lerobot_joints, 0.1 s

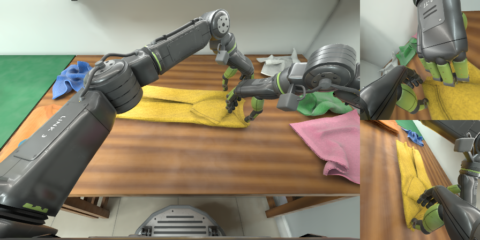R joints 87 68 -76 127 -94 63 -165, 404 -183 45, 0 1 -100, 70 72 1, 40, tips 15 19 124, 21 74 125, 4 75 126, -13 75 122, -28 77 110. L joints 89 -12 -74 42 100 -70 -44, 524 -193 43, 5 0 -100, 7 100 0, 40, tips 15 -19 124, 21 -74 125, 4 -74 125, -13 -75 122, -28 -76 109. Torso joints 217. Base. Head 0 52. Camera 97 -3 400, 62 0 -78, 0 -100 0
{"right_j1.pos": 86.6, "right_j2.pos": 68.1, "right_j3.pos": -76.2, "right_j4.pos": 127.5, "right_j5.pos": -93.9, "right_j6.pos": 63.0, "right_j7.pos": -164.7, "right_grip.pos": 42, "right_thumb_x.pos": 15.1, "right_thumb_y.pos": 19.4, "right_thumb_z.pos": 124.2, "right_index_x.pos": 21.0, "right_index_y.pos": 74.4, "right_index_z.pos": 125.2, "right_middle_x.pos": 3.8, "right_middle_y.pos": 74.7, "right_middle_z.pos": 125.5, "right_ring_x.pos": -12.9, "right_ring_y.pos": 75.2, "right_ring_z.pos": 121.9, "right_little_x.pos": -27.7, "right_little_y.pos": 76.6, "right_little_z.pos": 109.5, "left_j1.pos": 88.9, "left_j2.pos": -12.4, "left_j3.pos": -74.5, "left_j4.pos": 42.2, "left_j5.pos": 99.9, "left_j6.pos": -69.9, "left_j7.pos": -44.0, "left_grip.pos": 41, "left_thumb_x.pos": 14.7, "left_thumb_y.pos": -19.3, "left_thumb_z.pos": 124.4, "left_index_x.pos": 20.9, "left_index_y.pos": -73.8, "left_index_z.pos": 125.0, "left_middle_x.pos": 4.0, "left_middle_y.pos": -74.4, "left_middle_z.pos": 125.5, "left_ring_x.pos": -12.7, "left_ring_y.pos": -74.6, "left_ring_z.pos": 121.7, "left_little_x.pos": -27.8, "left_little_y.pos": -76.4, "left_little_z.pos": 109.5, "t1.pos": 217.4, "forward.pos": 0.0, "left.pos": 0.0, "turn_left.pos": 0.0, "pan.pos": -0.1, "tilt.pos": 51.5}

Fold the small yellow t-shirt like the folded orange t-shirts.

{"right_j1.pos": 86.2, "right_j2.pos": 68.2, "right_j3.pos": -76.4, "right_j4.pos": 127.6, "right_j5.pos": -94.4, "right_j6.pos": 62.6, "right_j7.pos": -164.6, "right_grip.pos": 42, "right_thumb_x.pos": 15.3, "right_thumb_y.pos": 19.2, "right_thumb_z.pos": 124.2, "right_index_x.pos": 21.0, "right_index_y.pos": 74.4, "right_index_z.pos": 125.2, "right_middle_x.pos": 3.8, "right_middle_y.pos": 74.7, "right_middle_z.pos": 125.5, "right_ring_x.pos": -12.9, "right_ring_y.pos": 75.3, "right_ring_z.pos": 121.9, "right_little_x.pos": -27.6, "right_little_y.pos": 76.2, "right_little_z.pos": 109.5, "left_j1.pos": 88.6, "left_j2.pos": -12.2, "left_j3.pos": -74.6, "left_j4.pos": 42.7, "left_j5.pos": 99.7, "left_j6.pos": -69.7, "left_j7.pos": -43.7, "left_grip.pos": 41, "left_thumb_x.pos": 14.8, "left_thumb_y.pos": -19.1, "left_thumb_z.pos": 124.5, "left_index_x.pos": 20.9, "left_index_y.pos": -73.3, "left_index_z.pos": 125.0, "left_middle_x.pos": 4.1, "left_middle_y.pos": -74.5, "left_middle_z.pos": 125.4, "left_ring_x.pos": -12.6, "left_ring_y.pos": -74.7, "left_ring_z.pos": 121.7, "left_little_x.pos": -27.8, "left_little_y.pos": -76.6, "left_little_z.pos": 109.5, "t1.pos": 217.4, "forward.pos": -0.2, "left.pos": 0.0, "turn_left.pos": 0.0, "pan.pos": 0.1, "tilt.pos": 51.5}
